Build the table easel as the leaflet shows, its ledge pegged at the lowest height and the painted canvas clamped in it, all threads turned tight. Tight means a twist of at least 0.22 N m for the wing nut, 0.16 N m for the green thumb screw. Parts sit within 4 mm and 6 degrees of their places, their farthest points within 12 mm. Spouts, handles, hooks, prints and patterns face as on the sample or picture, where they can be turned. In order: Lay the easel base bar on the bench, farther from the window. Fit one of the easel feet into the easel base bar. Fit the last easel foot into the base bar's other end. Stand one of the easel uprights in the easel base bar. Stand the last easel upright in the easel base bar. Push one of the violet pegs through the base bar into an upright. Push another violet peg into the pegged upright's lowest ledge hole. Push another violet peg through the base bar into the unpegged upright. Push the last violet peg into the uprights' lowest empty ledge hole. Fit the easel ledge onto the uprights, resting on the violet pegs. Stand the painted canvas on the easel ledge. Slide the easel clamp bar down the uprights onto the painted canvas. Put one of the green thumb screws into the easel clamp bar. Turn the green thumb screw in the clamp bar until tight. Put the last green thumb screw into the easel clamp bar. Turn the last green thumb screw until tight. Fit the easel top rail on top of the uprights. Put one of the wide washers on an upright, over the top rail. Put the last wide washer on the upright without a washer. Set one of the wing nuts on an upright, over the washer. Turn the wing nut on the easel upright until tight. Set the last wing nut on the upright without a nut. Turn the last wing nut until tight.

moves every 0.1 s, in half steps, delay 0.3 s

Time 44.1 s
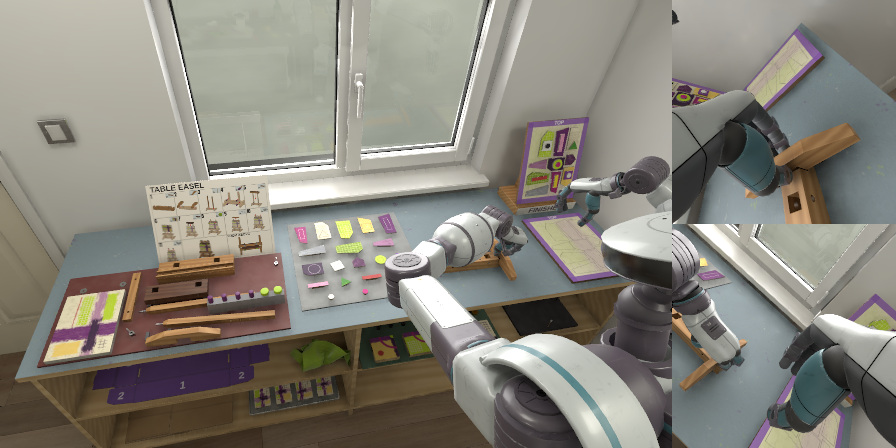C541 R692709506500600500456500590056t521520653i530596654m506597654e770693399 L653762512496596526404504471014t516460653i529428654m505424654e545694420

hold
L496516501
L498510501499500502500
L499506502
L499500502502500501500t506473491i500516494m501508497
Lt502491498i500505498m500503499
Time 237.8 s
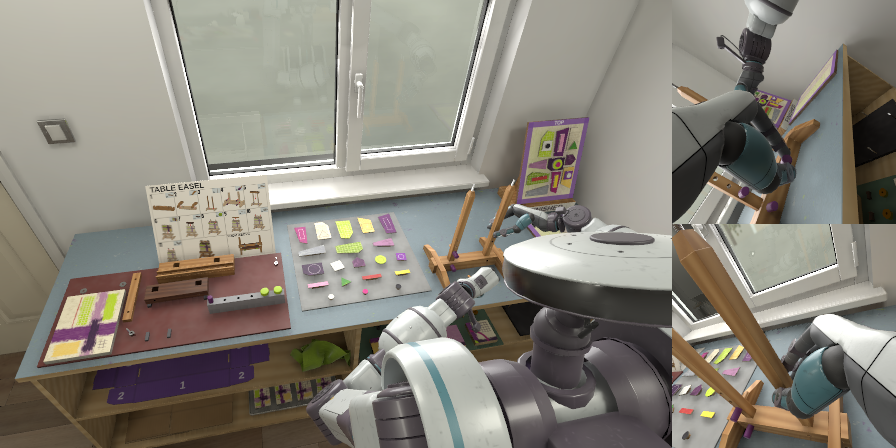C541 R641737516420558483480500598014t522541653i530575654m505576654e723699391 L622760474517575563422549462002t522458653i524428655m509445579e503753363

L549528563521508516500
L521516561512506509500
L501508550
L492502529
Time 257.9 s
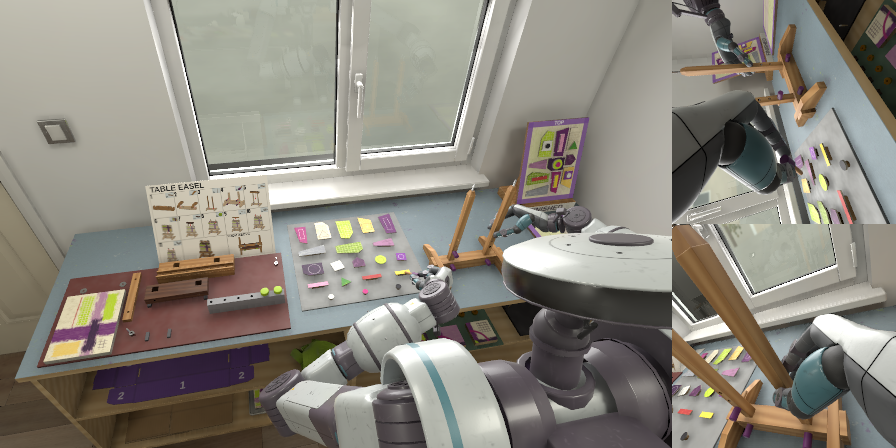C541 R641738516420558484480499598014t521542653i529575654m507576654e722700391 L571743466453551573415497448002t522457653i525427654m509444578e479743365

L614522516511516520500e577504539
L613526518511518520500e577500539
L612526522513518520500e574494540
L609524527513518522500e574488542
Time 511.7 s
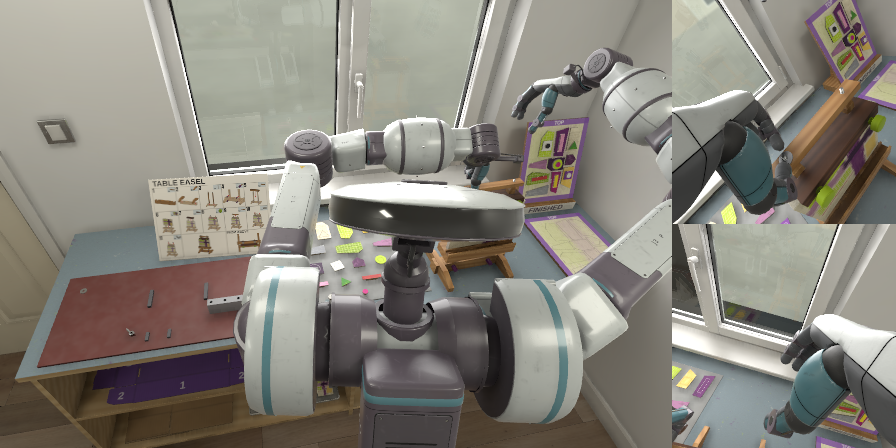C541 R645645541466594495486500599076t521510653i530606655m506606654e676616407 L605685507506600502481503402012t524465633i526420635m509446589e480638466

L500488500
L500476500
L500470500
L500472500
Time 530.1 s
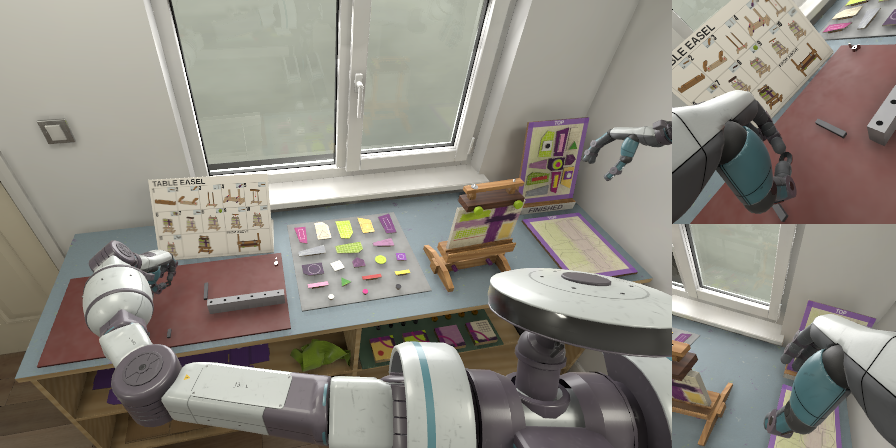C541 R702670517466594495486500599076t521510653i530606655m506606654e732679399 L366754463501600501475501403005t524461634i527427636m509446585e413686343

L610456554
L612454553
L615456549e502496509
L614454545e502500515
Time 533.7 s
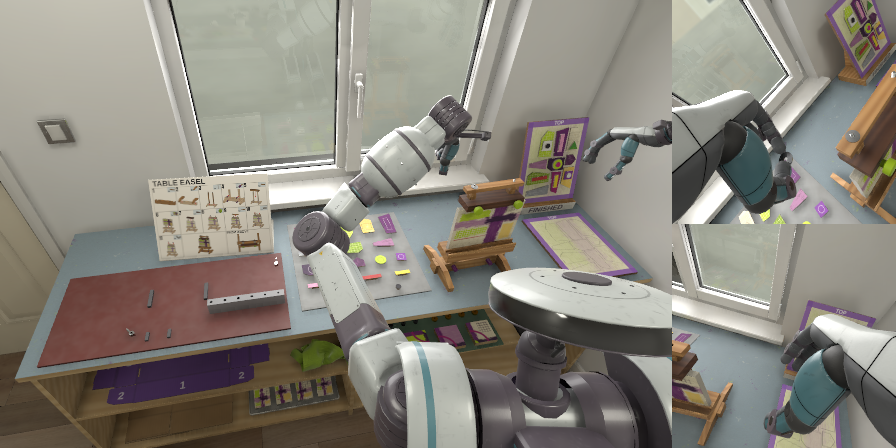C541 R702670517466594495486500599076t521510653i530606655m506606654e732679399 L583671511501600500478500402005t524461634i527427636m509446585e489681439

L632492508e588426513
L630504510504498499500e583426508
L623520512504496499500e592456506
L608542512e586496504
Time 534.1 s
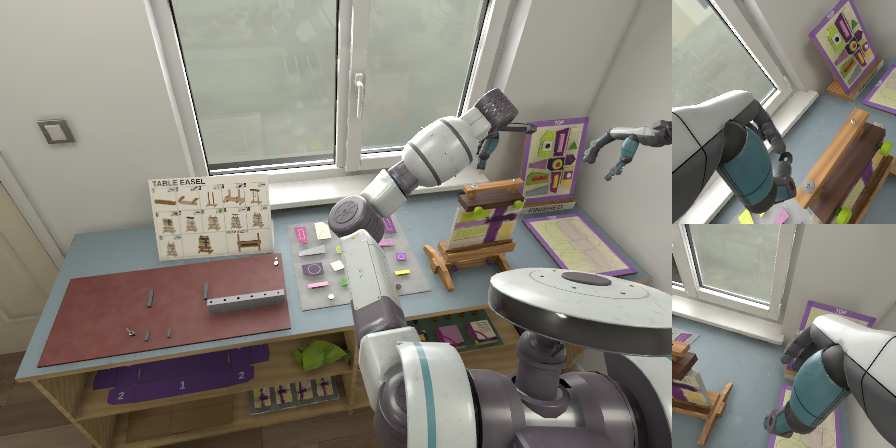C541 R703670517466594495486500599076t521510653i530606655m506606654e732679399 L610667513500600500479500402005t524461634i527427636m509446585e511672445

L583560514502498501500e568520502
L547560510e533530501
L517554505e506532502
L497532503e491522502
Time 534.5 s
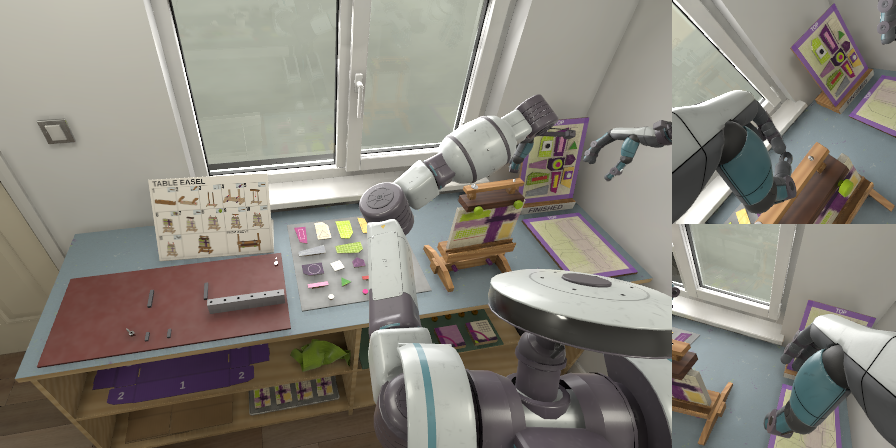C541 R703670517466594495486500599076t521510653i530606655m506606654e732680399 L635673515499600501481501402005t524461634i527427636m509446585e529662446

L496510501e491504502
Le496498501
hold
hold
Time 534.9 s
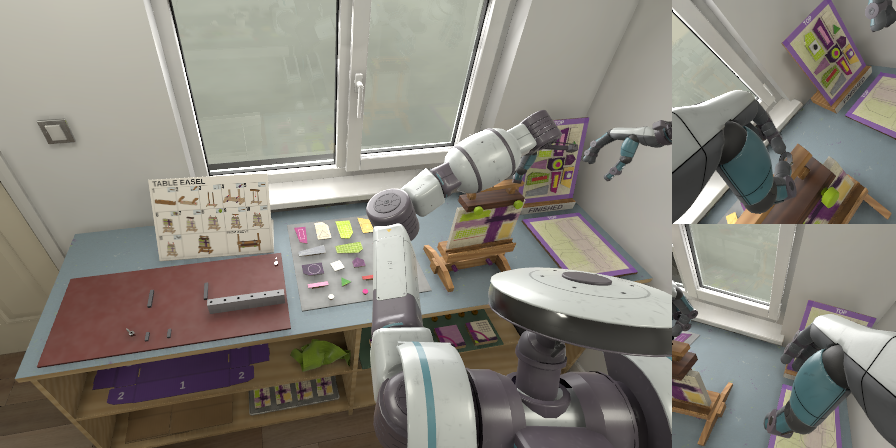C541 R702670517466594495486500599076t521510653i530606655m506606654e732679398 L639681517499600501481501402005t524461634i527427636m509446585e534667447

L500502500
L502504501
L502506501
L500508500
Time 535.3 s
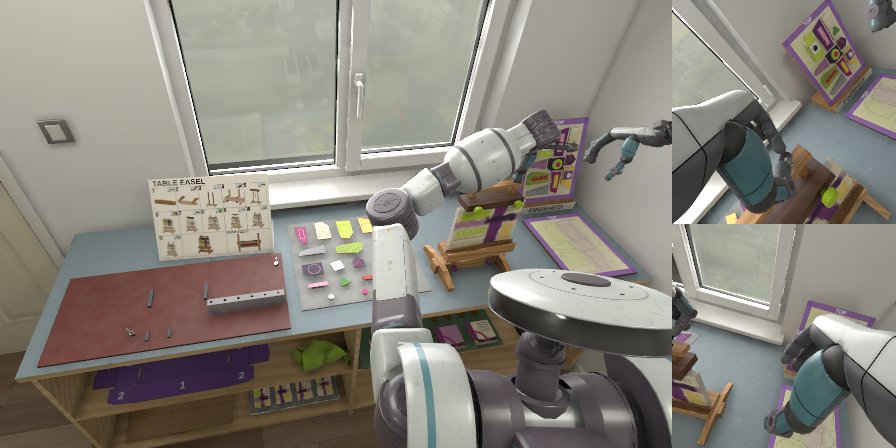C541 R703670517466594495486500599076t521510653i530606655m506606654e732680399 L639681516499600502481501402005t524461634i527427636m509446585e534667447

L500508500
L500508500
L500508500
L500506500
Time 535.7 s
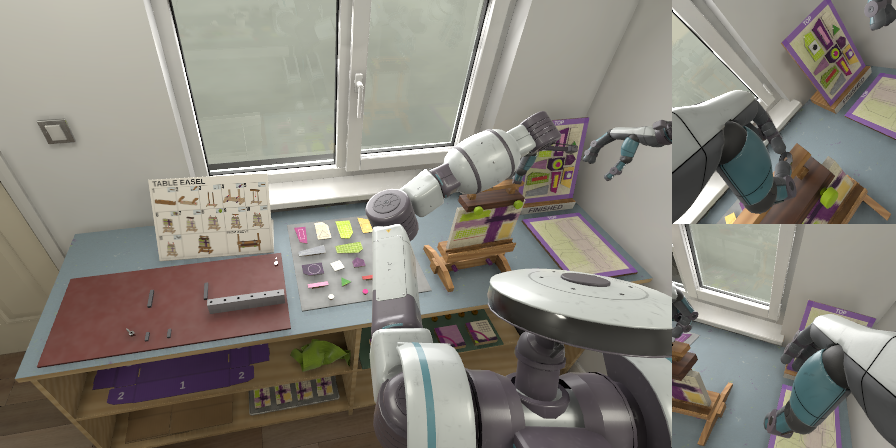C541 R702670517466594495486500599076t521510653i530606655m506606654e732680399 L639682516499600502481501402005t524461634i527427636m509446585e534668447

L500506500
hold
hold
hold
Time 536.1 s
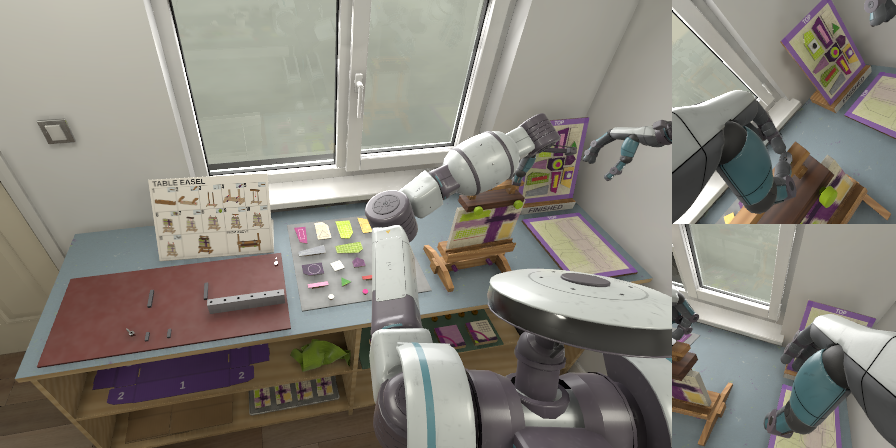C541 R702670517466594495486500599076t521510653i530606655m506606654e732680399 L639684516500600502481501402005t524461634i527427636m509446585e533669447

L500504500501500498500
L498508499t501498499i500502499
L498508499t500499500i500501500
Lt500501500i500499500
hold
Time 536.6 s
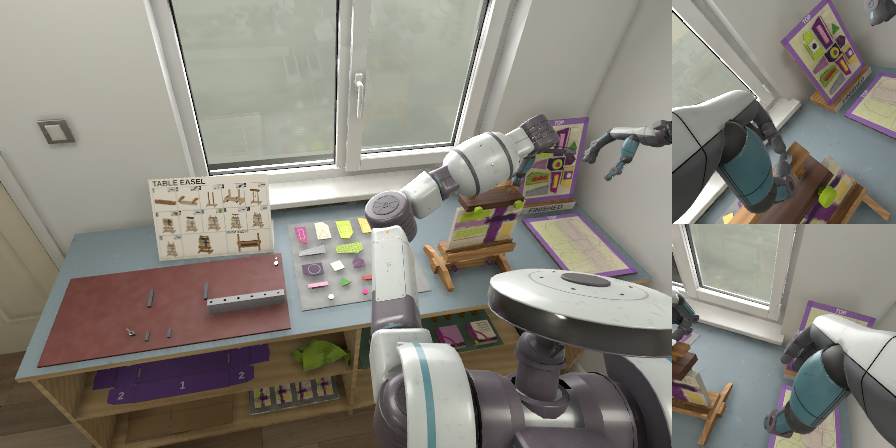C541 R702670517466594495486500599076t521510653i530606655m506606654e732680399 L639685516500600502481502402005t524461634i527427636m509446585e533670447

Lt500502500i500498500
Lt500503500i499494500m500500503
Lt500506500i499491499m500500505
Lt500507499i499491499m500500506
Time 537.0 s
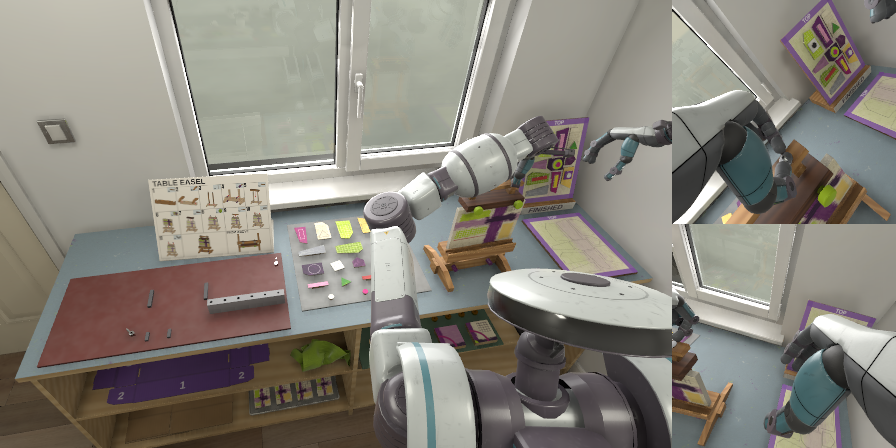C541 R702670517466594495486500599076t521510653i530606655m506606654e732680399 L639685516500600502481502402006t524462634i527426636m509446585e532670447

Lt500504499
Lt500501499m499500503
L500498500
L500488500
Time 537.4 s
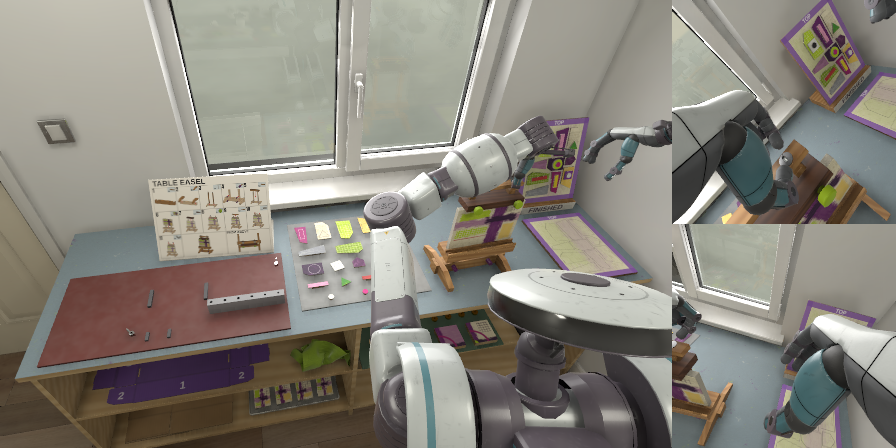C541 R702670517466594495486500599076t521510653i530606655m506606654e732680399 L639685516500600502481502402017t524469633i526417635m509446591e532670447

L500476500
L500470500
L500472500
L500484500
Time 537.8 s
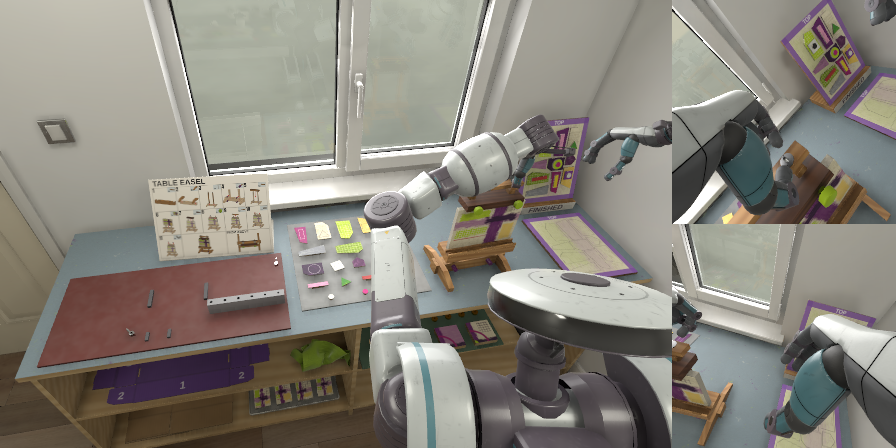C541 R702670517466594495486500599076t521510653i530606655m506606654e732680399 L639683516500600502481502402017t524468633i526416635m508446593e533669447

L500494500
hold
hold
hold
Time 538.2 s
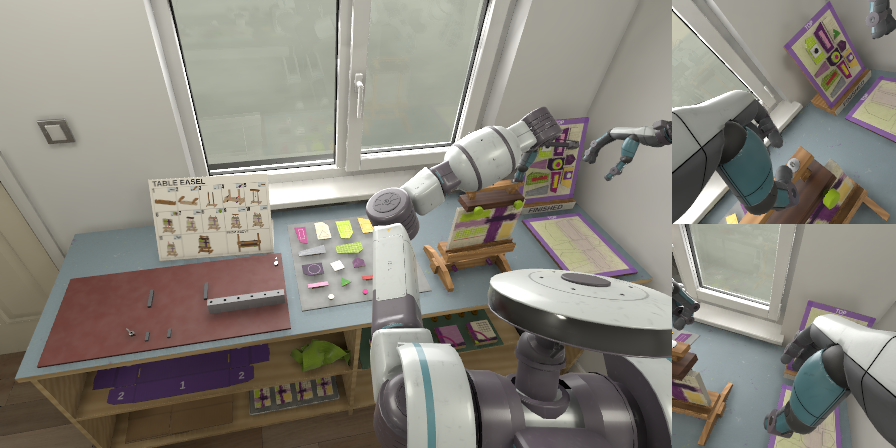C541 R702670517466594495486500599076t521510653i530606655m506606654e732680399 L639679516500600502481502402017t524468633i526416635m508446593e534667447

hold
Rt500497500i498503500m500494498
Rt500490501i496511501m500474488
Rt500482500i494517500m501457466
Rt501481498i494515498m502458449
Rt501486498i497512497m500475458
Ri497509497m501490472
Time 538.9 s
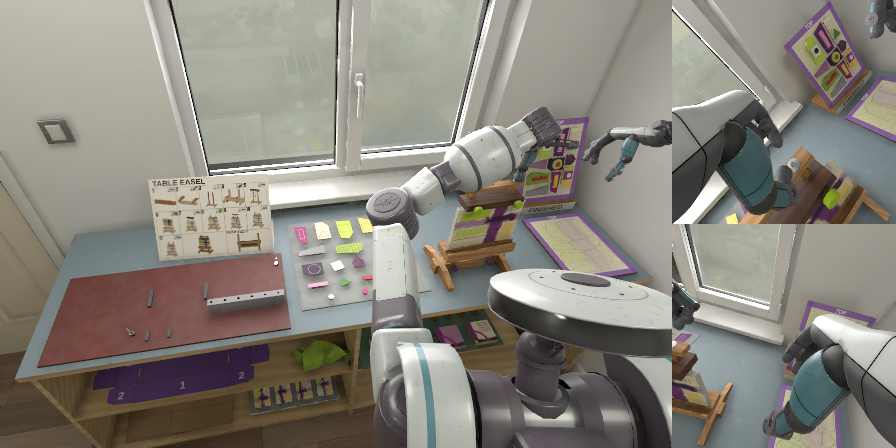C541 R702670517466594495486500599078t521500654i526618656m508579641e732680399 L639679516500600502481502402017t524468633i526416635m508446593e534667447

Ri498507497
Rm501499494
hold
Ri499501500m500500499
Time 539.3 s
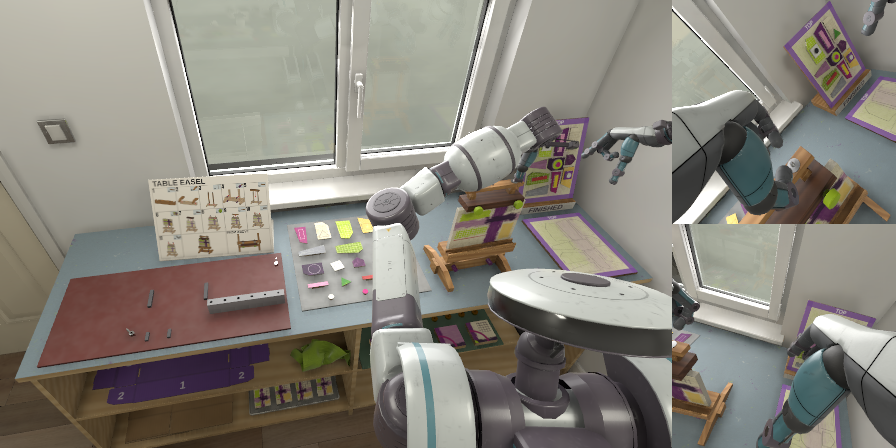C541 R702670517466594495486500599085t522487652i523628653m508555597e732680399 L639679516500600502481502402017t524468633i526416635m508446593e534667447

hold
hold
R480500497499500502500t499509502i499489502 L498484499
R458500493500500506500t499513502i500488502 L490468497t500499500i500501500
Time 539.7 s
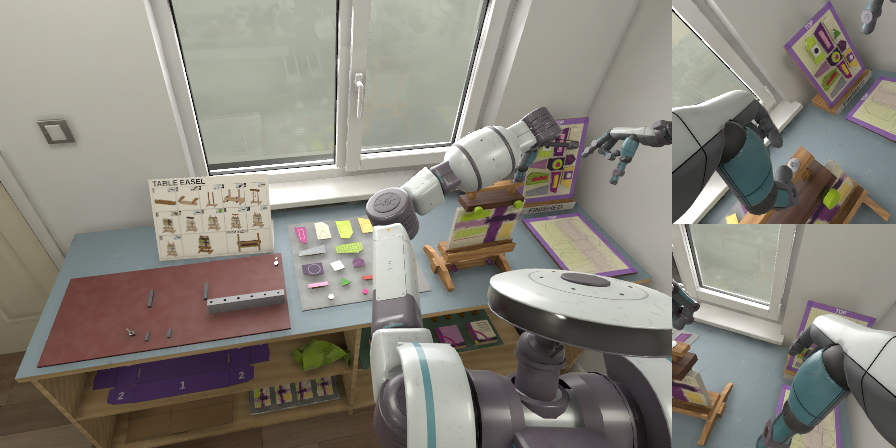C541 R702670517466594495486500599086t522486652i522630652m509554593e732680399 L639679516500600502481502402017t524468633i526416635m508446593e534667447

R432500490501500511500t499515501i500490501 L467458491500504500500t501500500
R414500487501502513500t500512500i500493500e502516494 L440460486500506500500t500498500i500502500m501500498e442486499
R397496489500502515500t500510500i500492500e498516499 L417468484498506499500m501500500e421494495
R392494488502500515500t500510500i500491500e495518505 L405478485498506499500m500500499e412502495
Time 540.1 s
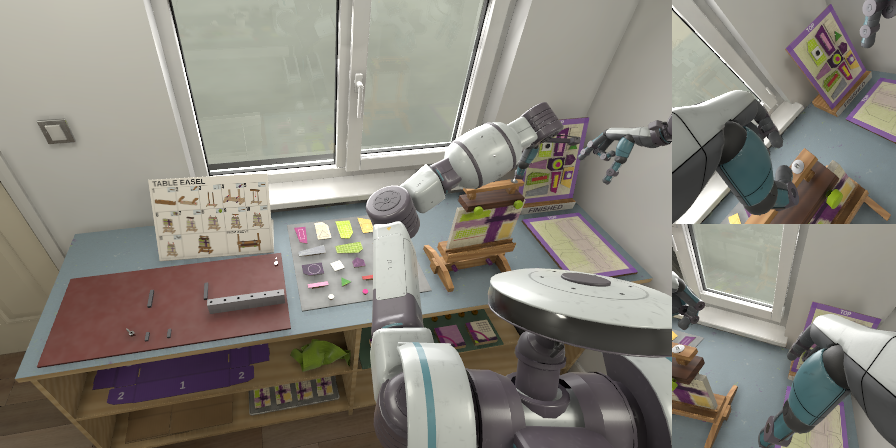C541 R697670516464593495486500599071t521496653i521619655m508555593e732681399 L638675516500600502481502402016t524468633i526416635m508446593e534665447

R391496490502500515500t500511500i500490500e491522510 L406490487m500500501e416512490
R395496491500500516500t500511500i500489500e488518513 L418494490498504499500i500501500e424512490
R394494492500500516500t500510500i500489500 L438496492t500499500i500502500m500500498
R394496492502502517500t500509500i500489500 L456500494498502499500t500500501i500501500m500500501
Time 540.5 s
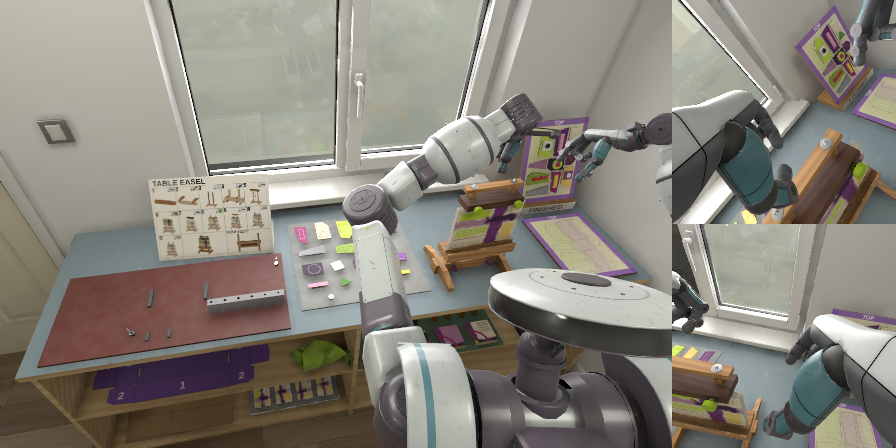C541 R676669514455589497487497599052t521509653i521609655m508555593e732684399 L621669513501600502477502403014t524466633i526418635m509446592e519664446

R392496492502502517500t500509500i500489500 L480498499
R394500492500500516500t500508500i500495500 L492500500i500499500
R393502496501500519500t500502500i501495500e475520524 Lt500499500
R397510497501500521500t500503500i500497500e479526517
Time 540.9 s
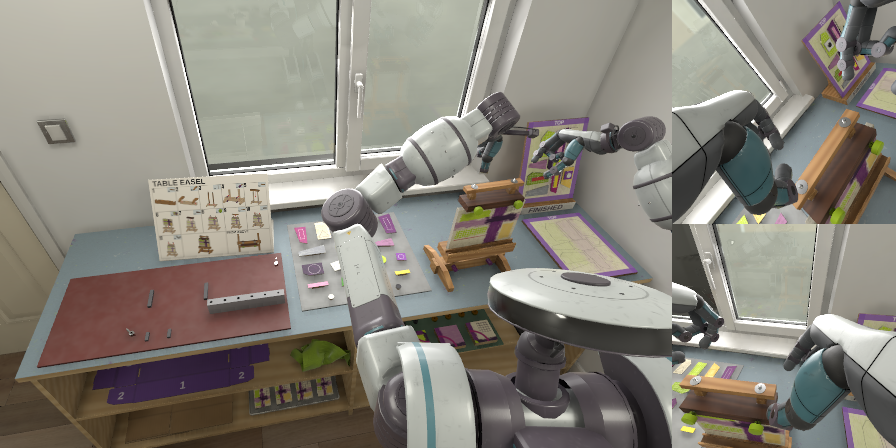C541 R653667512445584498489495599033t521521653i521596655m508555593e729688402 L609668511501600502475502403013t524466633i526419635m509446592e507666444

R406528496501500521500t501504499i501493499m500500499
R422544498501502521500t500501500i500499500m500500499
R454548500502502515500t500503500i500497500
R484542500t500499500i500501500m500500501 L502500501
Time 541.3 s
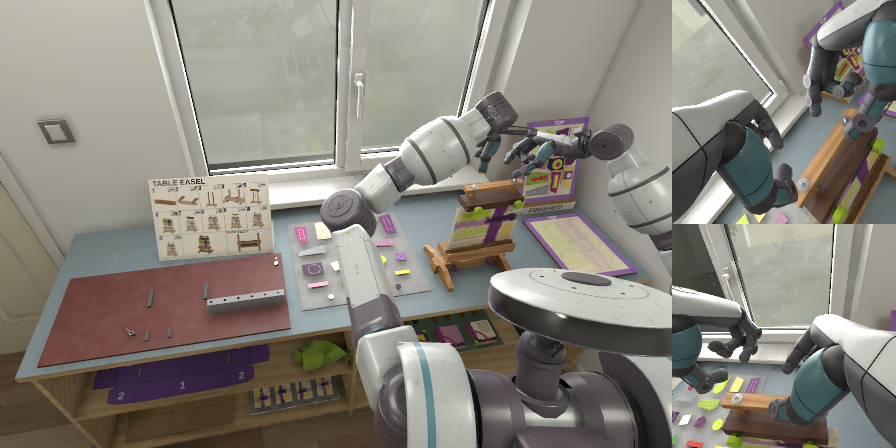C541 R628669511434575499490493599024t521527653i522589655m508555593e723695407 L608668511501600501475501403013t524465633i526418635m509446593e506666444

R500526500
R501510498i500501500
hold
hold
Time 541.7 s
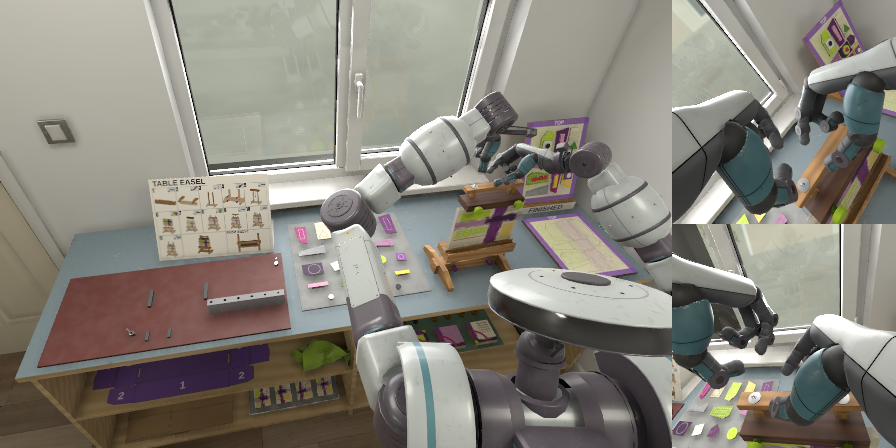C541 R622678511429571500492492599022t521528653i523587654m509554593e722702406 L609668511501600501475501403013t524465633i526418635m509446593e506666444

hold
hold
L480502499
L455502496500502500500
L419504493500504500500
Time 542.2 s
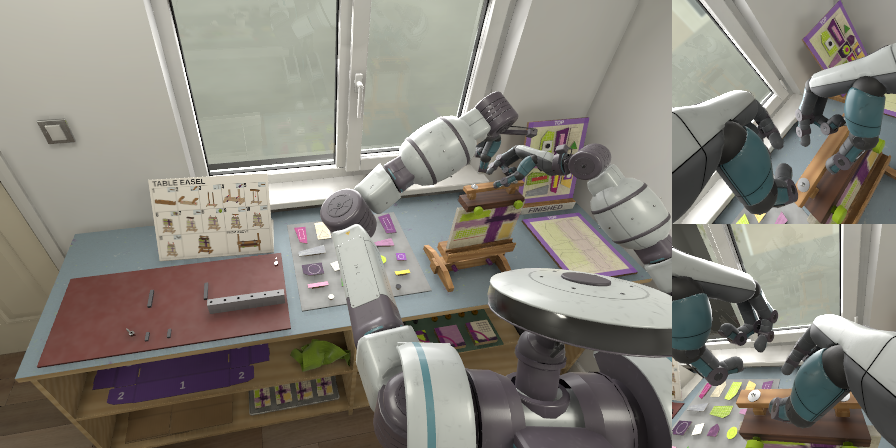C541 R622678511429571500491492599023t521528653i522588655m509554593e722702406 L608668511501600501475501403013t524465633i526418635m509446593e506666444

L395504491e410518474
L377508488498504499500e397520466
L371510486498504499500e395524459
L367516485498504499500e395528453
